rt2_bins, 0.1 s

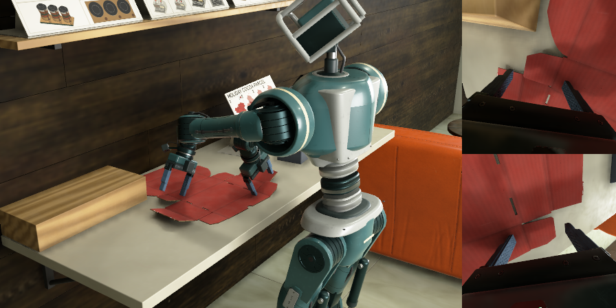R 358 -117 42, 1 -48 -88, 1 -88 48, 100. L 552 139 42, 1 49 -87, 2 -87 -49, 99. Base. Camera -779 1362 830, 62 -71 -34, -76 -65 -1

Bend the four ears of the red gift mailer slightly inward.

0 129 125 133 140 128 128 4 127 131 132 115 129 128 2 128 128 128
